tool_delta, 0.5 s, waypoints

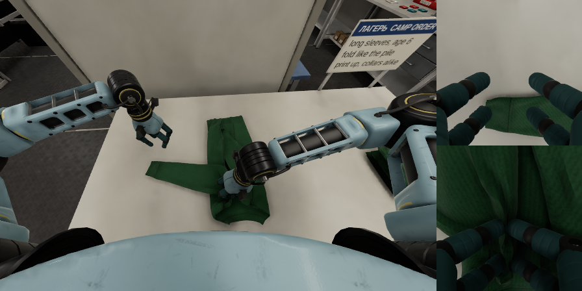R 38 501 137, -21 98 -2, 97 21 10, 0, tips 19 -10 129, 19 6 128, -19 7 128, -19 -9 129. L -219 441 304, 0 100 2, 99 1 -14, 34, tips 19 25 131, 19 -25 131, -19 -25 132, -19 25 132. Base. Head 0 57. Camera 528, 0 84 54, 100 0 0

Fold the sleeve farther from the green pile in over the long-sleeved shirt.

R500500500499500500501t500519490i500473482m500472482r500529481 L433483523500497501500t500500500i500502500m500500500r500500500 B500500500
